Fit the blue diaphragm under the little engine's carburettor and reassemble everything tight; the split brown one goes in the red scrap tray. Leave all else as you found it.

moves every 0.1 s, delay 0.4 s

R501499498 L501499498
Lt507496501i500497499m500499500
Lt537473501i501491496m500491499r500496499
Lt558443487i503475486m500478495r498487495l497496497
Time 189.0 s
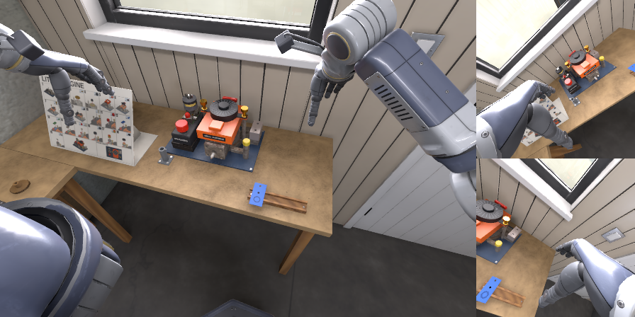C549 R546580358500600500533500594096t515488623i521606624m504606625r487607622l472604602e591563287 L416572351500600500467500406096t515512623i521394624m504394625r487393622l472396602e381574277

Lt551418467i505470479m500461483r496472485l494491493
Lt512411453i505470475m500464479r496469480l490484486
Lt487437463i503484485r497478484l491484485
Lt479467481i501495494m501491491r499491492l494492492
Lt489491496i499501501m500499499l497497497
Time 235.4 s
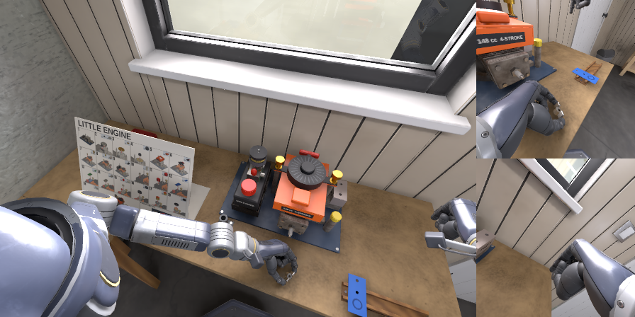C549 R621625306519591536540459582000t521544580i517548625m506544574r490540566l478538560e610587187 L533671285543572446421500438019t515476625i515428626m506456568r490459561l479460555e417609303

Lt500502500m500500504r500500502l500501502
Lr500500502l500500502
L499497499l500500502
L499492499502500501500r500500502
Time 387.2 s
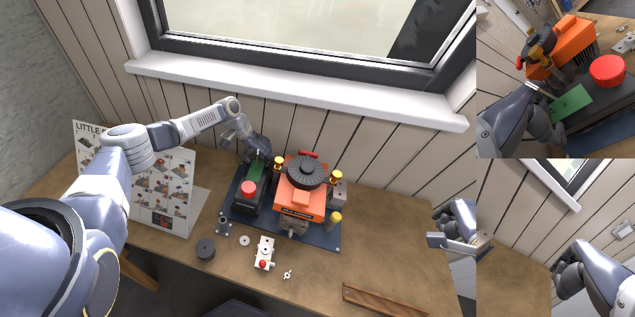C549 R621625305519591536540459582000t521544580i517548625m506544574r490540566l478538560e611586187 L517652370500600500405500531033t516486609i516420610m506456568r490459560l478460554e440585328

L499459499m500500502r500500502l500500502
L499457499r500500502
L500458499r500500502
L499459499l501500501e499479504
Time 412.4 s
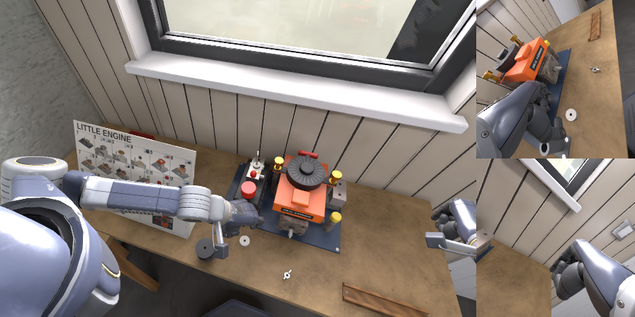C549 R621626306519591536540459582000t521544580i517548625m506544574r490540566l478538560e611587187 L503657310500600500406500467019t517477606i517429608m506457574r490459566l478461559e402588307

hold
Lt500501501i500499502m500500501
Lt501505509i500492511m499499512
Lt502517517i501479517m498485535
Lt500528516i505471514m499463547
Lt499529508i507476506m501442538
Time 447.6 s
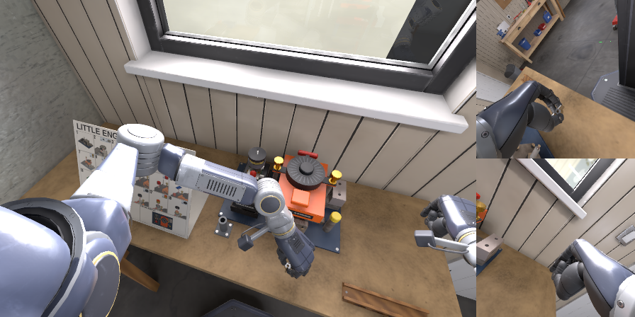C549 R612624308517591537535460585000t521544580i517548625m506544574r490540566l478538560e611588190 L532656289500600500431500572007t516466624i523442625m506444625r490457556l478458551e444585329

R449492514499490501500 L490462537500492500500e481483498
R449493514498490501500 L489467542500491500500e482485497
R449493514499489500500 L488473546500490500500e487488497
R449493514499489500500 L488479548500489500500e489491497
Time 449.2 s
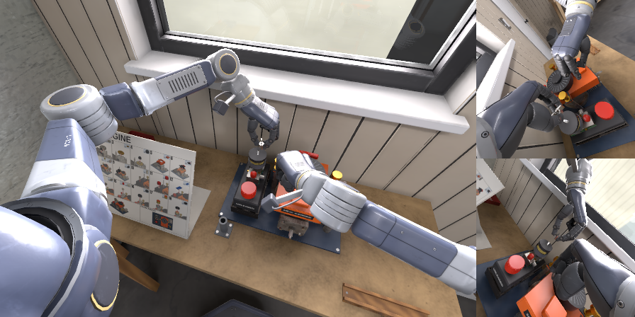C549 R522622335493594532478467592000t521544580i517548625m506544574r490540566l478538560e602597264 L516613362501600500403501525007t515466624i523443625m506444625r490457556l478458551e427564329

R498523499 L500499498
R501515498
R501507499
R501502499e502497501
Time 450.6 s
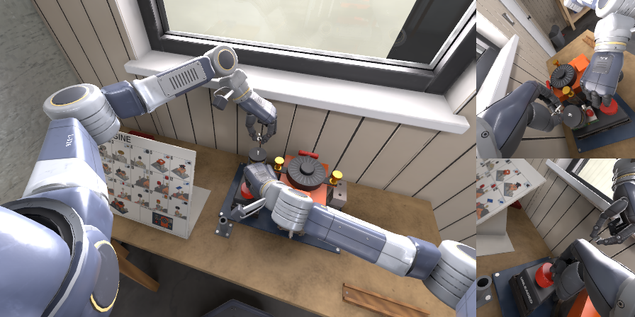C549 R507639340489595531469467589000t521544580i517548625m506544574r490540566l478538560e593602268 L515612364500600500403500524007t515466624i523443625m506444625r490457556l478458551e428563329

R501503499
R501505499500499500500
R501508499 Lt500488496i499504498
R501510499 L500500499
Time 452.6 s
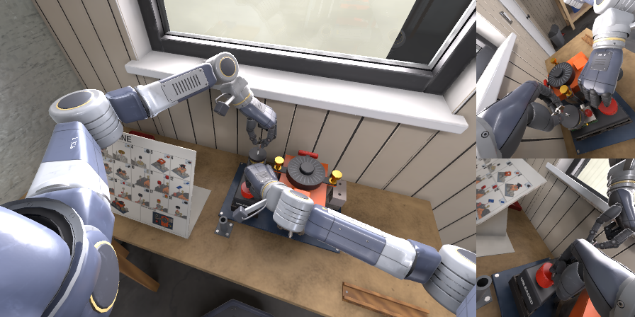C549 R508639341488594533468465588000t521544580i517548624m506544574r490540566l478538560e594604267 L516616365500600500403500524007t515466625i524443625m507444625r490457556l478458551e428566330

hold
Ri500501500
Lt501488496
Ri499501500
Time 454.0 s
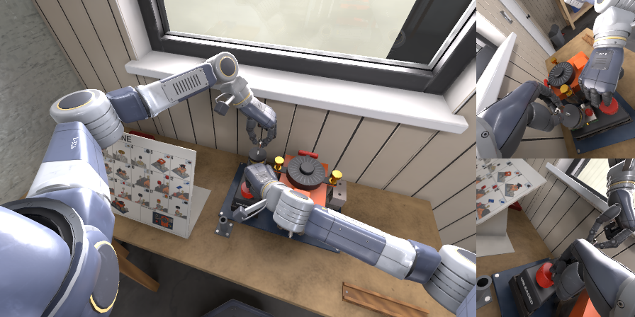C549 R507640341488594533468465588000t521544580i517547624m506544574r490540566l478538560e594604267 L516616365500600500403500524007t516466624i524443625m507444625r490457556l478458551e428566330

Ri499503500 L500506500
L500506500500499500500
L500505500
L499505500
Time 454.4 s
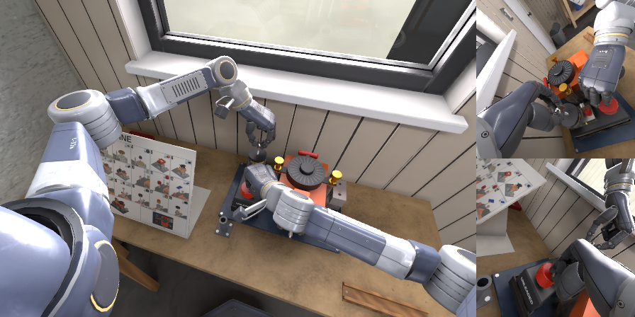C549 R507640341488594533468465588000t521544580i517547624m506544574r490540566l478538560e594604267 L515618365500600500402500521007t516466624i524443625m507444625r490457556l478458551e427567330

Ri499503500 L500505500
Ri499504501 L500505500
L500505501
Ri499505501 L500505501
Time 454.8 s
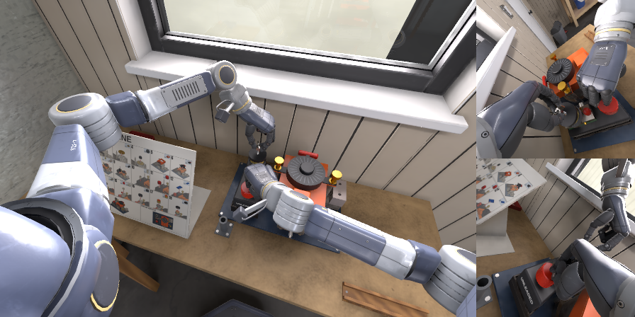C549 R507640341488594533468465588000t521544580i517547624m506544574r490540566l478538560e594604267 L515621365500600500402500520007t516466624i524443625m507444625r490457556l478458551e427568329

Ri499505501 L500505501
Ri499506501 L500505501
Ri499506501 L500505501
Ri499507501
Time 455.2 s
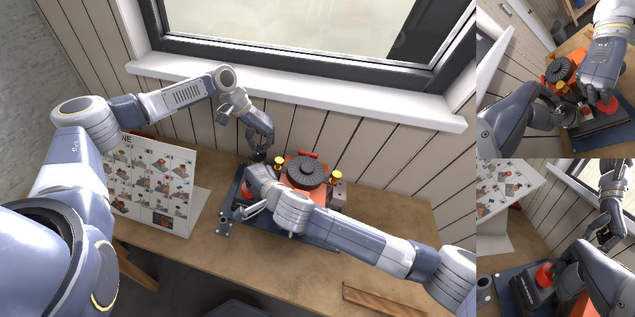C549 R508640341488594533468465588000t521544580i517548624m506544574r490540566l478538560e594604267 L515623365500600500402500520007t516466624i524443625m507445625r490457556l478458551e427569329

L500500501
Ri499507501 L499500501
Ri498508501
hold
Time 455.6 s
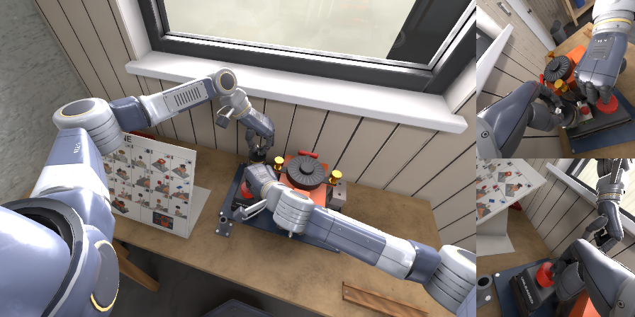C549 R508640341488594533468465588000t521544580i517549625m506544574r490540566l478538560e594604268 L515625365500600500402500520007t517466624i525442625m507445624r490457556l478458551e428570329

hold
Ri498509502
hold
L499501501t500495499i499503500m499503499
Ri498509502 Lt500501500i500499500m500499500
Lt500502500i500498500m500498500
Ri498510502 Lt500503500i500497500m501497500
Lt500504500i500496500m500496500
Lt499505500i500494500m500492500r500502502l500501502
Lr500501504l500501503
Lt499502500i499497500r500502507l501502506
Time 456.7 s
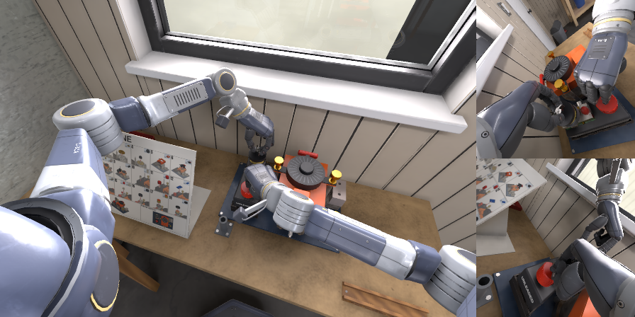C549 R507640341488594532468465588000t521544580i517549625m506544574r490540566l478538560e594604268 L515625365500600500402500520011t517467624i525440625m507443625r490457556l478458551e427570329

Ri498511502 Ll500501504
Lt499500500r500500504l500500503
L499494500t499502500i500498500m500497500r500500502l500500502
L499485500r500500502
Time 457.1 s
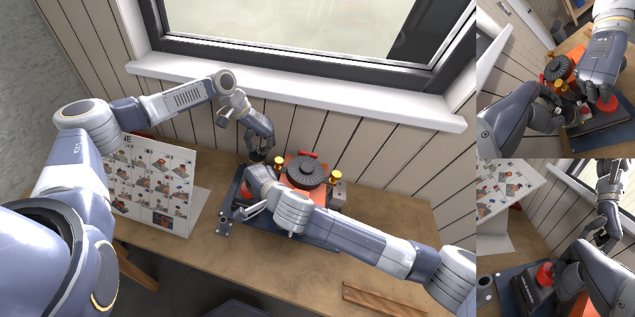C549 R507640341488594532468465588000t521544580i517549625m506544574r490540566l478538560e594604267 L515625365500600500402500520022t516472625i525435625m507435625r490458559l478459553e427570329

Ri498511502 L498479501500497498500i500498500
Ri498512502 L496479501500492495500r500500502l501500501
L494485502500488493500r500501501
L493494502500486491500e477503489
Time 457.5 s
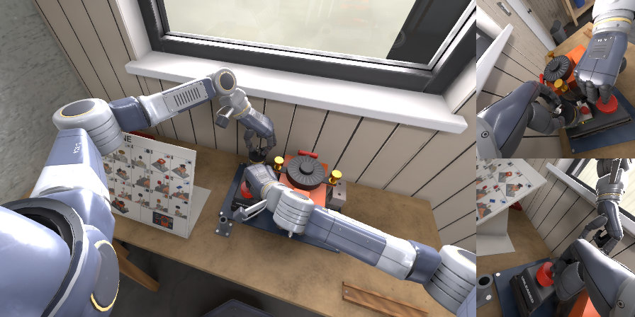C549 R507640341488594532468465588000t521544580i517550625m506544574r490540566l478538560e594604267 L515623365500600500402500520025t515473625i524433625m507433625r490459564l478460558e427569329

L493499502501486491500l500501501
L492501501501486491500
Ri498512502 L493502501500485490500
Ri498512502 L493502502500485490500
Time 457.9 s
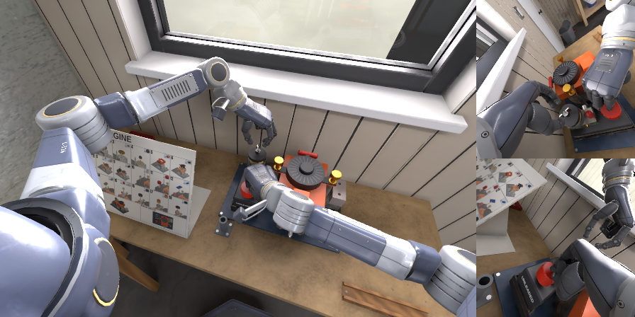C549 R507640341488594532468465588000t521544580i517550625m506544574r490540566l478538560e594604268 L514615365508600501401508506028t515474625i524432625m507432625r490460566l479460559e419569326

L493502501501486491500
L493502501501486491500e483504485
L496501501500490493500
L498501501
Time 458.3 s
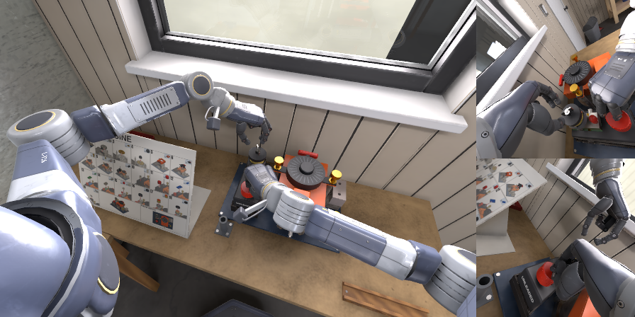C549 R508640341488594532468465588000t521544580i517550625m506544574r490540566l478538560e594604268 L511615366522598505404522484028t515474625i524432625m507432625r490460566l478461559e409573319

R501515502 L499501501500499500500
hold
hold
L500501501
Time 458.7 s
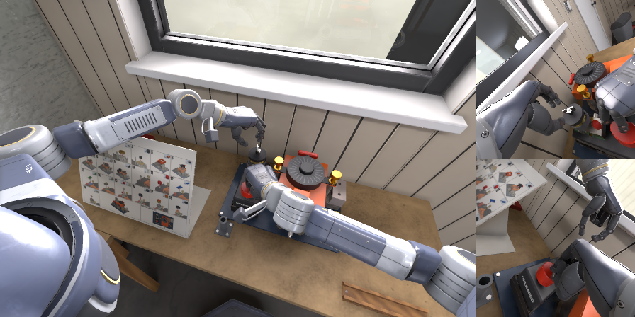C549 R508640341488594532468465588000t521544580i517550625m506544574r490540566l478538560e594604268 L510615366531594510411533469028t515474625i524432625m507432625r490460566l478461559e404575315

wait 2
L501502502
hold
L500501501
hold
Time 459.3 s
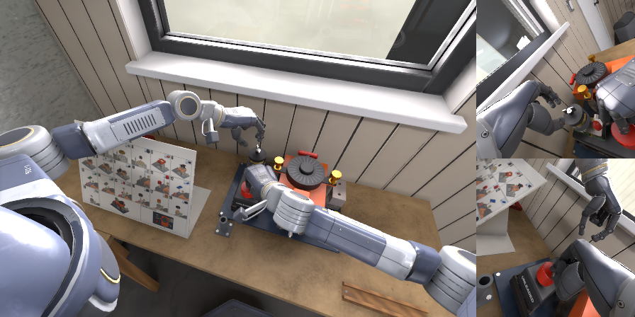C549 R508640341488594532468465588000t521544580i517550625m506544574r490540566l478538560e594604267 L509615366531595511411532468028t515474625i524432625m507432625r490460566l478461559e404575315

hold
Lt501500500i500499500
Lt518494500i501485501m500494502r500500502
Lt541474491i503460496m500471505r499499520l500501507
Lt550454475i503443485m499439495r496470550l496490532
Lt534441460i502442472m498427478r493418544l486452543
Lt503444457i500468481m497449477r493399511l481424523
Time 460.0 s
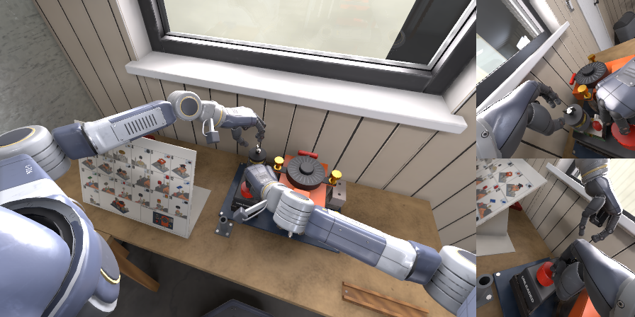C549 R508640341488594532468465588000t521544580i517551625m506544574r490540566l478538560e594604267 L510616366531595511411532469028t516474625i524431625m507432625r490460566l478461559e404575315

Li499486489m498477484r496423482l484428495
Lt493486487i499497497m499494495l490462485
Lt496500501i496510509m500509506r500494495l497489492
Lt496515510i491541524m499547520r501528517l500509506
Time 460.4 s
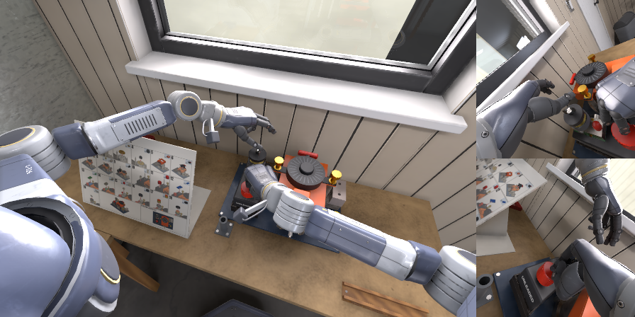C549 R508640341488594532468465588000t521544580i517551625m506544574r490540566l478538560e594604267 L510616366531595511411532469044t572423595i527367607m506363617r485410621l470437602e404575315

Lt486529513i491573525m500591501r504579514l508542515
Lt475541507i495575513m502591463r507597476l517573494
Lt468543495i500553500m503557452r506571450l518566465
Lr504528458l519535459
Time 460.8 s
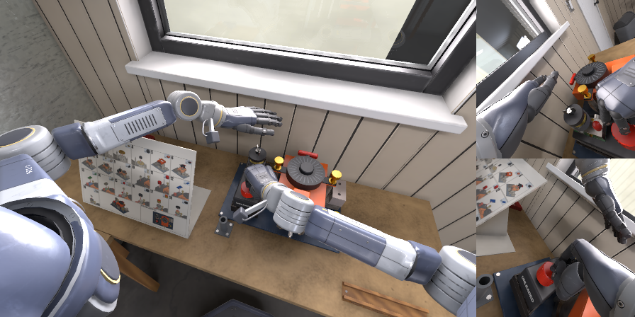C549 R508640341488594532468465588000t521544580i517551625m506544574r490540566l478538560e594604267 L510616366531595511411532469024t560401577i524366607m504357612r483358600l457382590e404575315

Lt487514495i500508498l508505475
Lt494504497m500500494r500500494l501501492
L501502501t498502498i500503499m500500496r500499495l501500496
L508505499l500500497
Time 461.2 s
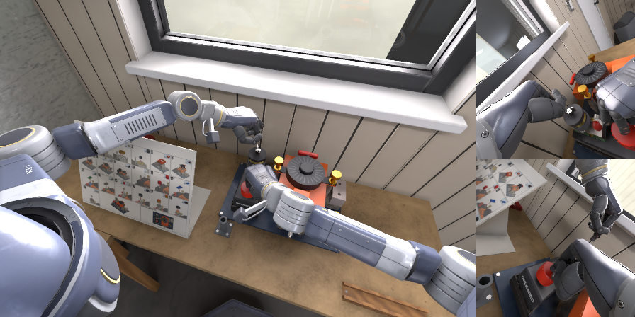C549 R508640341488594532468465588000t521544580i517551625m506544574r490540566l478538560e594604267 L510616366531595511411532468000t531445585i517447626m506456583r490459578l476459577e404575315

L516510498t499501499
L519514497
L516516498t499500500
Ri498511502 L508517499
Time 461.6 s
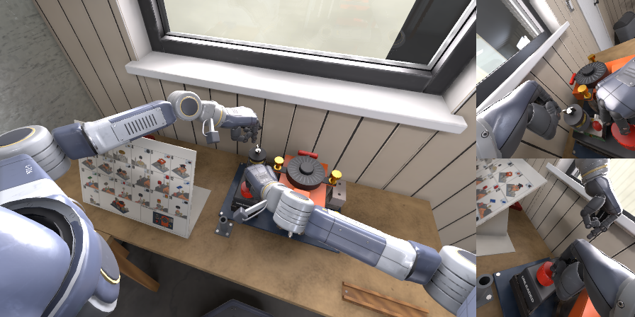C549 R508640341488594532468465588000t521544580i517551625m506544574r490540566l478538560e594604267 L510616366531595511411532468000t522455581i517451625m506456575r490460567l479461561e405575316

L501515499e502506500
L497509496e496501497
L494503492e493499495
L489500491e490499492
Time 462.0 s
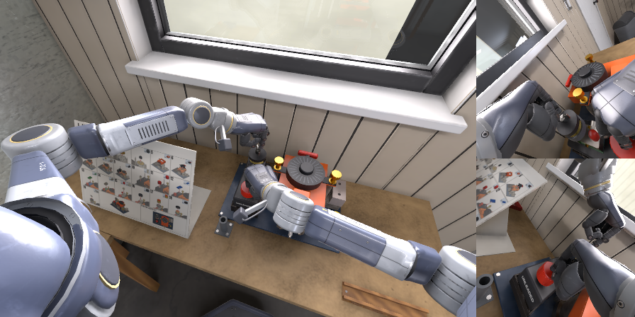C549 R507640341487594532468465588000t521544580i517551625m506544574r490540566l478538560e594604267 L518622365531595511411532469000t521456580i517452625m506456575r490460566l478461560e409577318

L486500493e488500490
L485501499e490504490
L485501505i501503499e493505492
L488501511i501504499
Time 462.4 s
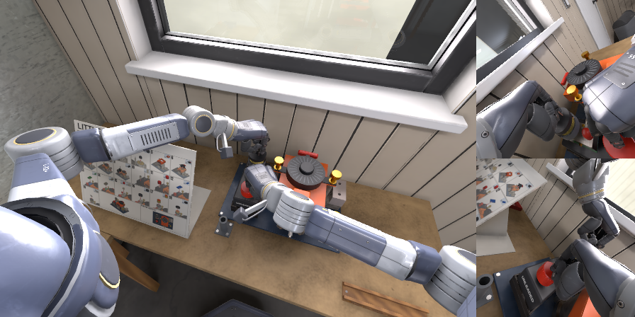C549 R507640341487594532468465588000t521544580i517551625m506544574r490540566l478538560e594604267 L516625362531595511411532469000t521456580i517451625m506456575r490460566l478461560e406577316

R501515502 L494500516
Ri499508501 L500500518i500504499
R501516503 L505501519i500504499
L510501516
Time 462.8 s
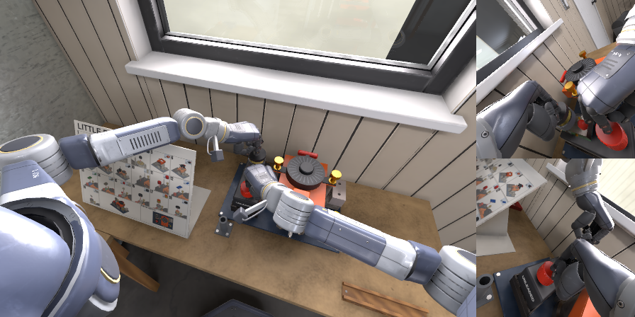C549 R507640341487594533468465588000t521544580i516552626m506544574r490540566l478538560e594604268 L511625362531595511411533469000t521456580i517449626m506456575r490460566l478461560e403579313

R501516502i499508501 L513501511
L513500504i500499500e509495509
Ri499508501 L513500498e506494507
L510500491i499499501e502495503
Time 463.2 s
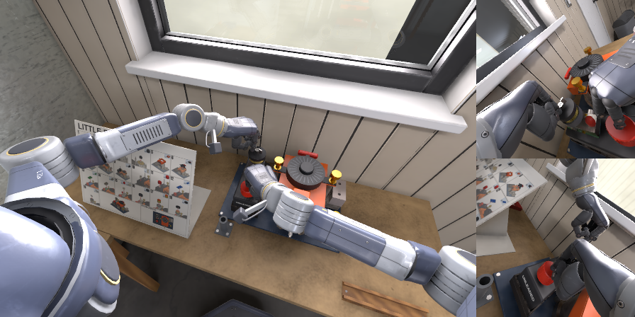C549 R508640341488594533468465588000t521544580i517552626m506544574r490540566l478538560e594604268 L512625368531595510411532469000t521456580i518456623m506456575r490460566l478461560e408581316

Ri499507501 L506500485i499497501e496494499
L501501481i499497501e493493497
L496501481i499499500
L490501485i500501500
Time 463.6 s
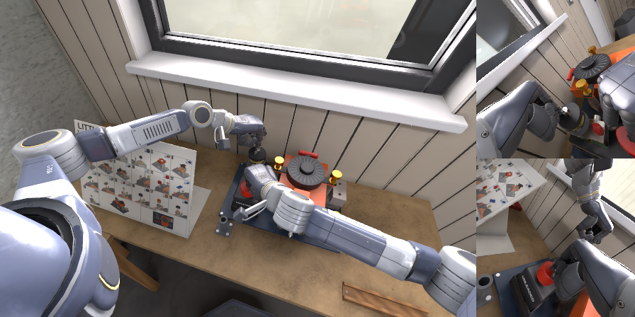C549 R508640341487594533468465588000t521544580i517551625m506544574r490540566l478538560e594604267 L516625369530595511411532468000t521457580i518457623m506456575r490460566l478461560e410579319

L487501490i500501500
L486501497i501506498
Ri499507501 L487501503i501507498
L489501509
